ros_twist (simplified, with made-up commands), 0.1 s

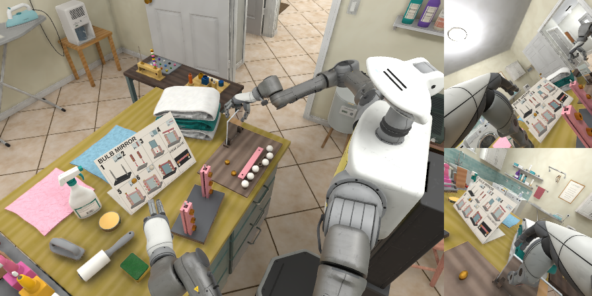R 634 -281 222, 16 20 -97, 95 22 21, 57, tips 13 14 134, 26 87 135, 7 88 135, -11 43 71. L 541 382 332, 50 -41 -77, -60 48 -64, 104, tips 9 10 133, 26 -112 135, 6 -113 135, -11 -43 71. Base. Camera 157 669 1120, 35 -60 -72, -87 -50 -1

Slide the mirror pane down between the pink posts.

right_twist: {linear: {x: 0.064, y: -0.126, z: 0.033}, angular: {x: 0.39, y: 0.44, z: -0.48}}
right_gripper: {position: 0.057}
right_thumb: {thumb_x: 0.000, thumb_y: 0.000, thumb_z: 0.000}
right_index: {index_x: 0.000, index_y: 0.000, index_z: 0.000}
right_middle: {middle_x: 0.000, middle_y: 0.000, middle_z: 0.000}
right_ring: {ring_x: 0.000, ring_y: 0.000, ring_z: 0.000}
left_twist: {linear: {x: 0.000, y: 0.000, z: 0.000}, angular: {x: 0.00, y: 0.00, z: 0.00}}
left_gripper: {position: 0.104}
left_thumb: {thumb_x: 0.000, thumb_y: 0.000, thumb_z: 0.000}
left_index: {index_x: 0.000, index_y: 0.000, index_z: 0.000}
left_middle: {middle_x: 0.000, middle_y: 0.000, middle_z: 0.000}
left_ring: {ring_x: 0.000, ring_y: 0.000, ring_z: 0.000}
cmd_vel: {linear: {x: 0.000, y: 0.000}, angular: {z: 0.00}}
